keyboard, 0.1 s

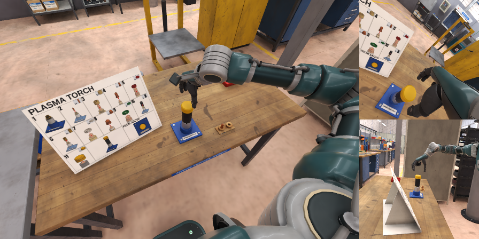R 33 424 431, 0 100 0, -40 0 92, 76, tips 15 0 125, 24 89 126, 6 93 125, -10 40 66, -21 39 60. Base. Head -24 53. Camera 658, 0 80 60, 100 0 0

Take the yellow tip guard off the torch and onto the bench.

> f1 x8 index 0 -2 0 middle 0 -1 0
